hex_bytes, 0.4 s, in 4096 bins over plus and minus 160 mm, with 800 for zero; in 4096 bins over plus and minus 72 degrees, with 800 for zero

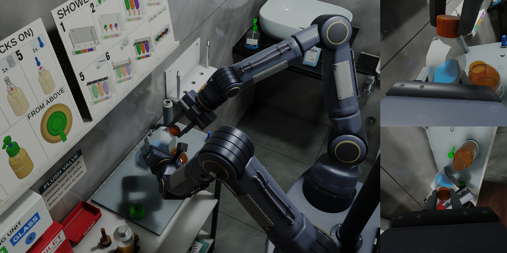R -31 845 843, -64 77 -6, 67 51 -54, 31. L -98 923 848, -29 24 93, 76 65 7, 56. Base. Camera 1098, 1 70 71, 100 -1 0

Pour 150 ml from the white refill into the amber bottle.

8037FB7FC80A7FC2D5C66800800800800800800886800800800
